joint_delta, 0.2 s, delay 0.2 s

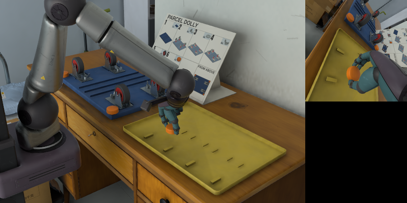R joints 65 24 23 104 33 66 -141, 412 -197 64, 25 -5 -97, 24 97 1, 36, tips 15 22 124, 25 73 125, 6 72 125, -10 42 56, -22 41 51. Torso joints 523. Base. Camera -258 -977 661, 54 71 -44, 80 -60 0

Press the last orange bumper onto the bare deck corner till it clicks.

R444406538462521561628485t503533489i497482496m499483494r500501500l500500500 B500500500
